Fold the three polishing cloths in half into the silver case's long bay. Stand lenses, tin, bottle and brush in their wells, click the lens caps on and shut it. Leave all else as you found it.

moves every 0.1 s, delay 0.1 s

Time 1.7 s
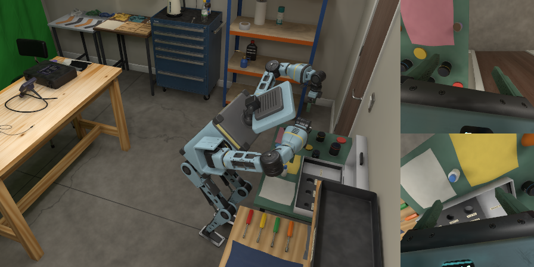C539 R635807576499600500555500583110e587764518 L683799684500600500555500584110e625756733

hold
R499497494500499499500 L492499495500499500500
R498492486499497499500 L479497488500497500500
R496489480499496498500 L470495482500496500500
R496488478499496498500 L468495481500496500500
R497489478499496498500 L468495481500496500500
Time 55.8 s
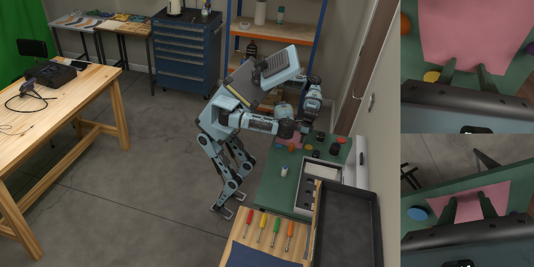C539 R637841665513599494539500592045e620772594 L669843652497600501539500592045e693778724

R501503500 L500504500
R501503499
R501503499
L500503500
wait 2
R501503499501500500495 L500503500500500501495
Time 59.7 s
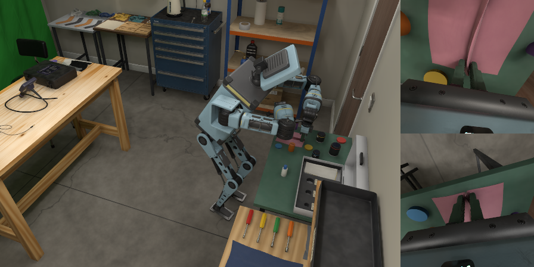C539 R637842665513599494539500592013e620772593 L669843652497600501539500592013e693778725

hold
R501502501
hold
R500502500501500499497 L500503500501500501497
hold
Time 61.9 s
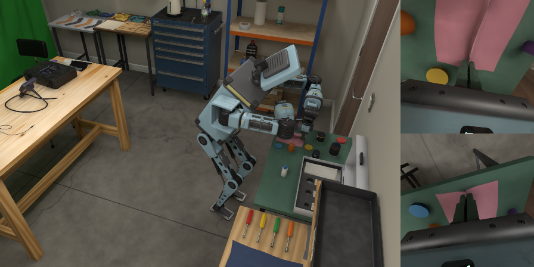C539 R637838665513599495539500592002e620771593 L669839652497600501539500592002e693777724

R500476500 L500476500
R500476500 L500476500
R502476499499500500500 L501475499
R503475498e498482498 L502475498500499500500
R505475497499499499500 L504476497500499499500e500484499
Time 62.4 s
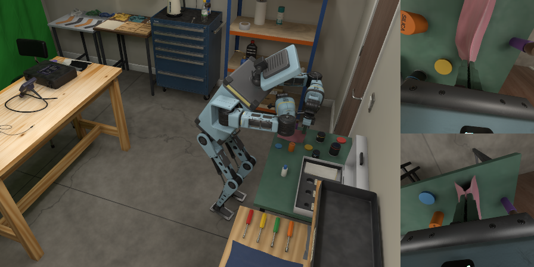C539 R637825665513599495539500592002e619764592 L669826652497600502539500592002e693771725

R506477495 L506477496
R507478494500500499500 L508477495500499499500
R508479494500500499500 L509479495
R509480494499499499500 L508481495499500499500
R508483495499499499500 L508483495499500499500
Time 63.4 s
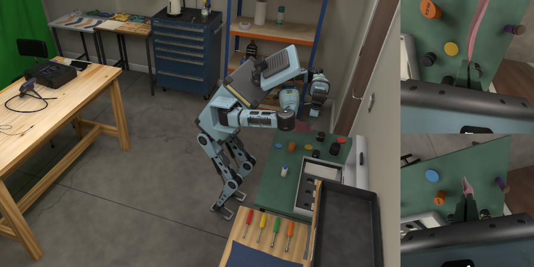C539 R644807660515599494537500593002e616754589 L675808648499600500537500593002e693761722

L500500500
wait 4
B501497500
B502492500
R500500499 L500500499 B503487500
B504482500
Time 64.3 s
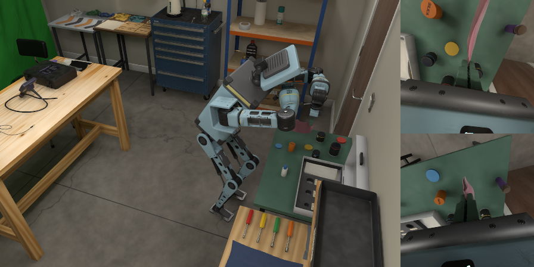C539 R643807659515599493537501593002e616754588 L675808647499600500537500593002e692761721

B505478500
B506474501
B506471501
B507468500
B508466500
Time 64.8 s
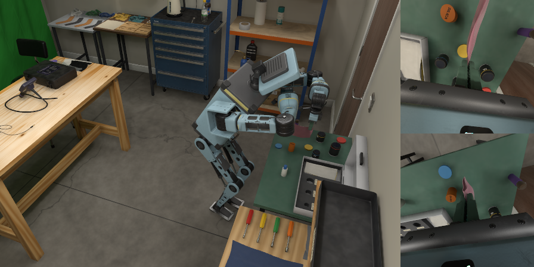C539 R638807646515599494537500593002e611754573 L670808633499600500537500593002e687761706

B509464500
B509462501
B508462501
B508462500
B508463500
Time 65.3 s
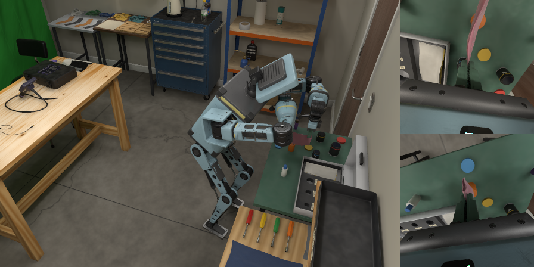C539 R632807628515599494537500593002e605754558 L664808616499600500537500593002e681761691

B508465500
B508467501
B507469501
B506472500
B506476500
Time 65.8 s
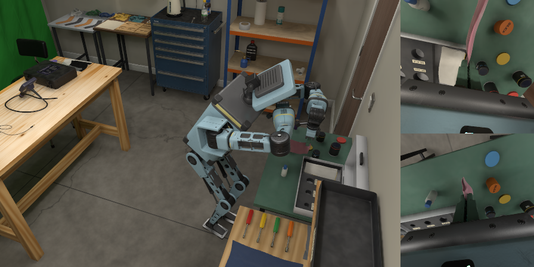C539 R626807611515599494537500593002e599754540 L657808598499600501537500593002e674761673

B505480500
B504484500
B502489500
B501494500
hold
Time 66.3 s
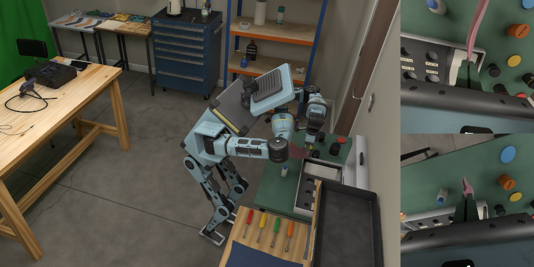C539 R622807601515599494537500593002e595754530 L654808588499600501537500593002e671761663

hold
hold
R500500500
hold
hold
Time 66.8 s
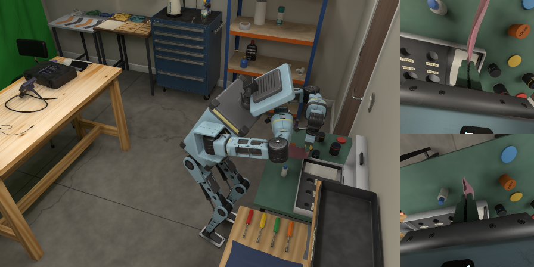C539 R622807601515599494537500593002e595754530 L654808588499600500537500593002e671761663

hold
R508500495 L508500495
R515500489500500499500 L515500489500500499500
R520500484 L520500485
R522500483499499498500 L522500483499499498500
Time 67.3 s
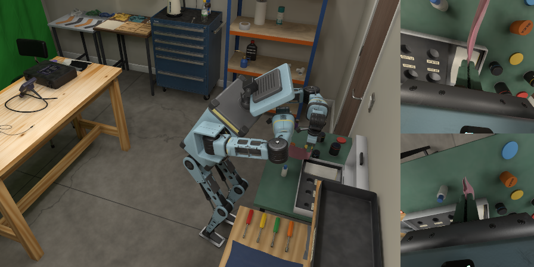C539 R626807598516599494537500593002e594754528 L658808585500600501537500593002e670761660

R524500482 L523500482
R524500481499499498500 L524500481499499498500
R524500479 L524500479
R524500476500500498500 L524500477499500498500
R523501473500500498500e493500488 L523501473499500498500e494496476
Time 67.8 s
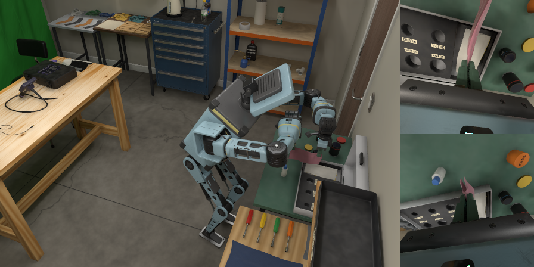C539 R637807589518598493535500594002e593756524 L669807576502600500536500593002e670762653

R522502469499500498500 L521502469499500498500
R520502466 L519502466499500498500
R517503465499500498500 L517503465499500498500
R515505469 L514505468
R513507475 L512507474499500498500
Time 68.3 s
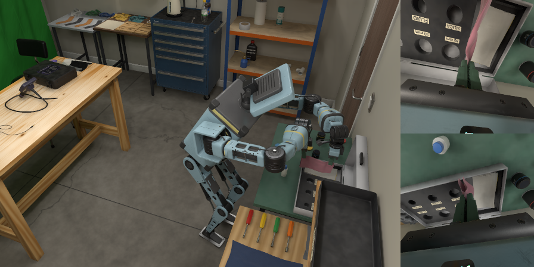C539 R648808572521597492536500593002e589757517 L681809560505600498536500593002e665761636

R512509483500500499500 L512510483
R511512492 L511513491
R510517499 L510517499
R509520505e506509507 L509520504
R508519512e508507511 L509519511
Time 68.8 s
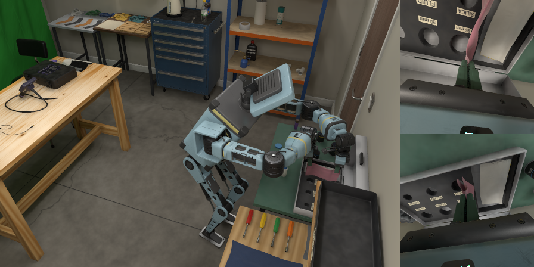C539 R655814564522597492536500593002e588762515 L687815552506600498536500593002e660765627

R508516517e510505515 L508515516
R507513518e510507515 L507513518
R506513518e509507515 L507514518e509505519
R506513517 L507513517
R507512518 L507511517
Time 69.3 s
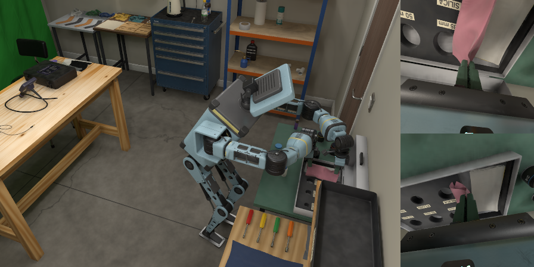C539 R659823572522597492536500593002e593766522 L691824560506600498536500593002e665769635

R506513517 L506513517
R506511516 L506512517500499500500
R506511516 L506511516
R506511516 L506511515
R506510514 L506510514
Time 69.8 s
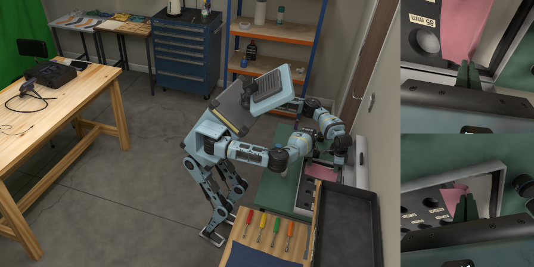C539 R662830582522597492536500593002e598770532 L694830570506600498535500594002e668773645

R505510513 L505510513
R504509512 L505508511
R503507509 L503507509
R503505507 L503506507
R502505505 L502505506
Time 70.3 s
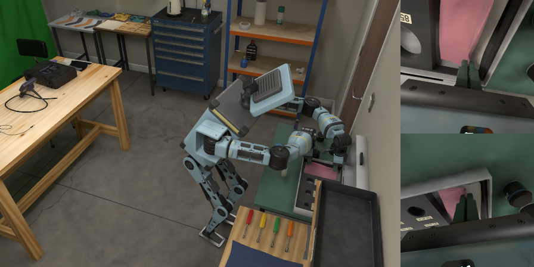C539 R665834588522597492536500593002e600773538 L697835576506600498535500594002e669775650

R501503504 L501503503
hold
hold
R500500499
R500500499500500500520 L500500500500500500520
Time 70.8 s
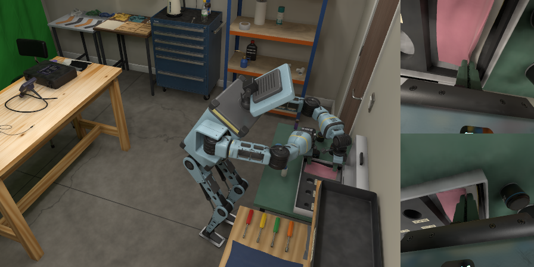C539 R665835589522597492536500593002e600774539 L697836577506600498535500594002e669775651

hold
hold
hold
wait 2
R500499501 L501499500
R501496502 L501495502
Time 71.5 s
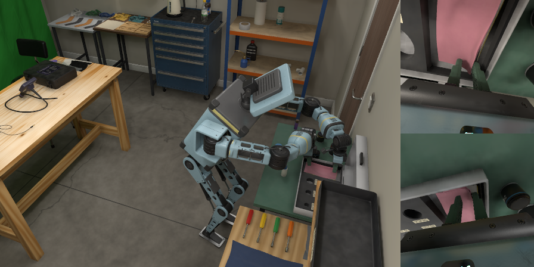C539 R665835589522597492535500593022e600774539 L697836577506600498535500594022e669775651

R501491503500500500504 L501490503500500500504e501492503
R501484503 L501484503e501488503
R500478502500500500511 L500478502500500500508
R497473501e500482499 L497474501
R492471501500500500516 L493471501500500500516
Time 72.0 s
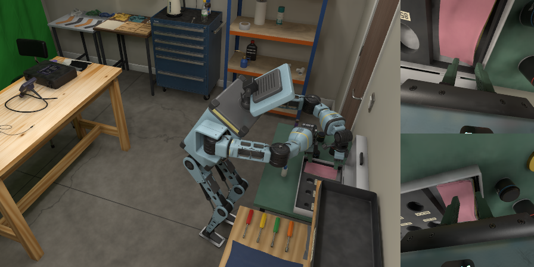C539 R665827590522597492536500593034e600770540 L698828578506600498535500594034e670771652

R486471502 L487471503
R481475504500500500512 L482474505500500500512
R478480506 L477480506
R477485507 L477485506
R485492504 L485492505
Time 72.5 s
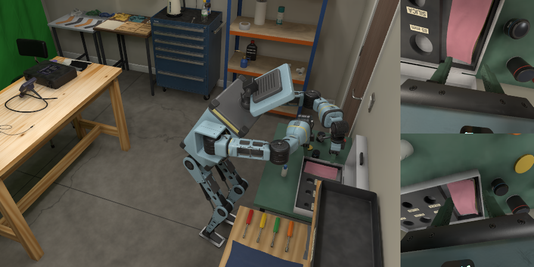C539 R656814592523597492535500594060e599762536 L689815580507600497535500594060e670765656

R495497501
hold
hold
hold
hold
hold
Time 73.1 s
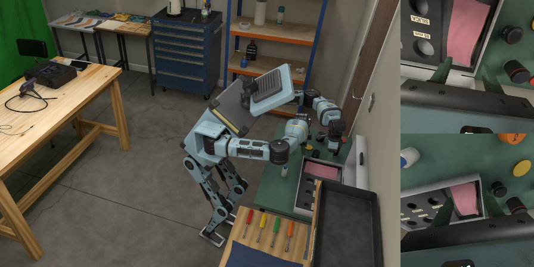C539 R654813593523597492535500594060e598761534 L686813581506600497535500594060e671764658

L499500499
hold
hold
hold
R491497492500500501500 L499500504
R482494483500500502504e491495479 L498500508
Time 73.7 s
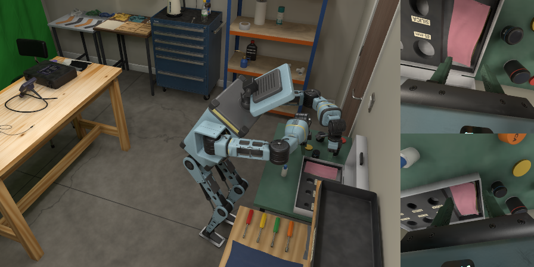C539 R653813593522597492535500594060e598761534 L686813581506600497535500594060e671764658

R476491477501500503500e487494472 L497500510501500501500
R473491475501500503504e484494469 L497500511
R471491473501500504500e482495468 L497500512
R470492471501500504503e480497468 L497500513500500501503e501498512
R469493469502500504500e476499465 L496500514
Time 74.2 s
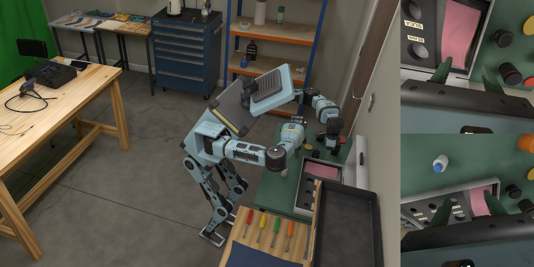C539 R640808580517598493535500594070e591758520 L684814587505600498535500594061e671765663

R468495466502500504500 L497500514500500501500
R468498465501500504500 L497501515
R468500464501500504500 L497501515501500501500
R468500463501500504500 L497501515501500501500
R467500462501500504500 L497501515
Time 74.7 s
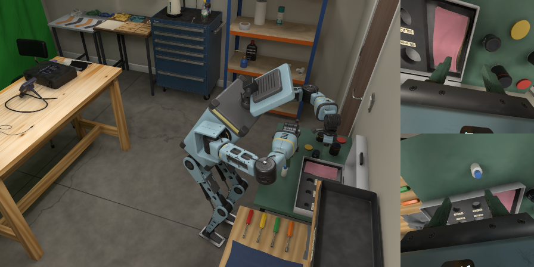C539 R623806561511599496535499594070e576759502 L682814594504600499535500593063e671764671

R467500462e459502471 L497501515500500501500
R467500462500500503500e457500474 L497502515500500502500
R469500463501500504500e456501477 L498502516
R470500463e455505480 L498502515501500501500
R471501464501500503500e457507484 L498504514
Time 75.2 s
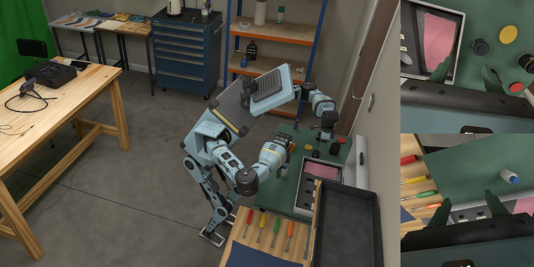C539 R605806541506600498535499594070e554761486 L681814603502600499535501594063e670765679

R473500466500500503500e458503487 L498503513
R475499468500501503500 L499501513
R477500470500500503500 L499503512500500501500
R479500472501500502500 L499503510
R483500476501500502500 L500502509
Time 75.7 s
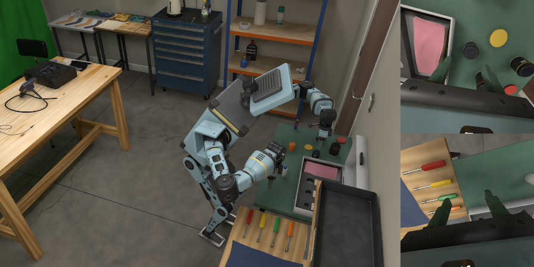C539 R591806524501600500535500594070e532763479 L680816609501600500535500594063e669766685

R490500486
R497500495 L500500502
hold
hold
L500500500
R500501500 L500501500
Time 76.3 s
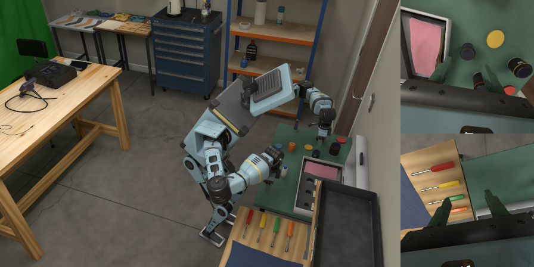C539 R588806519500600500535500594070e524764479 L680816611500600500535500593063e669766688

Re500496500 L500501500501500501500e499495499
L500501500e499492500
R500501500e498491501 L501501500500500500500e498491500
Re498490501 Le498492500
Re498488502 Le498489500
